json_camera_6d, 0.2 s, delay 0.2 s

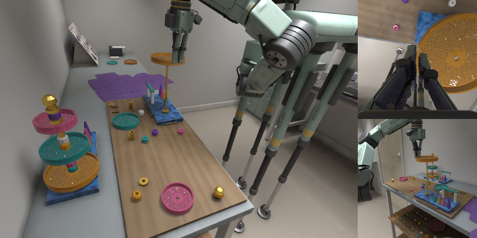R -8 -218 648, -9 85 52, -53 -48 70, 2. Base. Camera 450, 7 -84 -53
{"arm": {"position": [-0.008, -0.218, 0.648], "rotation": [-0.842, 0.216, -0.494, -0.531, -0.483, 0.696], "gripper": 0.002}, "base": [0.000, 0.000, 0.000]}

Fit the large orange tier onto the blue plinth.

{"arm": {"position": [-0.008, -0.208, 0.653], "rotation": [-0.841, 0.206, -0.500, -0.531, -0.486, 0.693], "gripper": 0.000}, "base": [0.000, 0.000, 0.000]}
